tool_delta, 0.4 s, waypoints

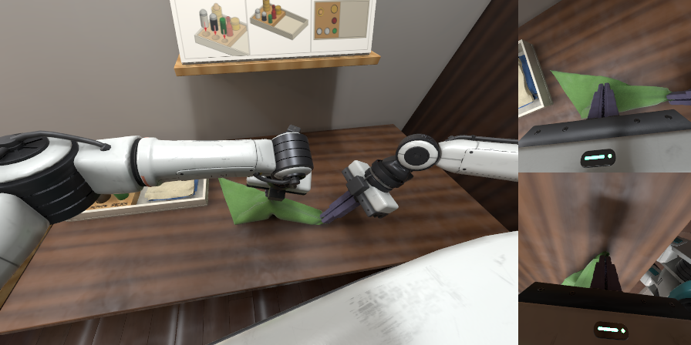R 188 475 250, -44 90 -6, 15 1 -99, 2. L 32 438 309, -6 92 39, 99 11 -10, 2. Base. Head -19 49. Camera 1304, 0 75 66, 100 0 0

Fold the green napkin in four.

R501500500500500500498 L511499498500500506499 B500500500 E501500
